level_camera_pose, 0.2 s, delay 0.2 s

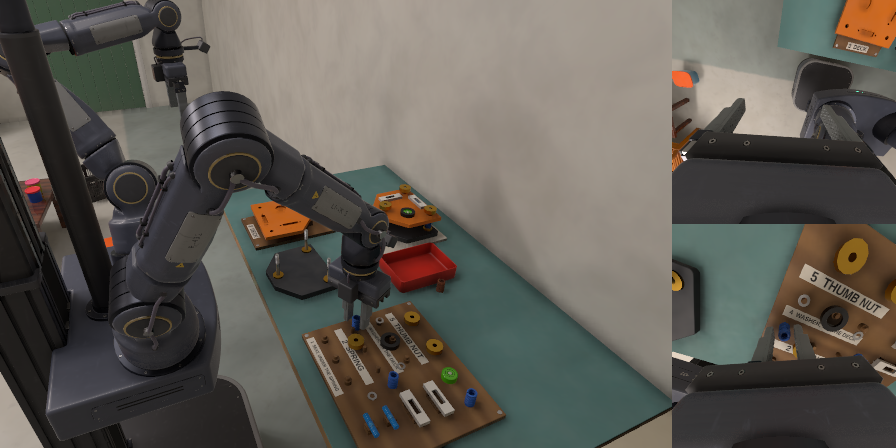R 53 635 648, 0 100 1, 79 1 -61, 28. L -397 387 1139, 0 100 0, 49 0 -87, 110. Base. Camera 663, 1 54 84, 100 -2 0
R513659412500600501579501439028 L401597535500600500549500413110 B500500500

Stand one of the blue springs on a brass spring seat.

R513659412500600501579500439028
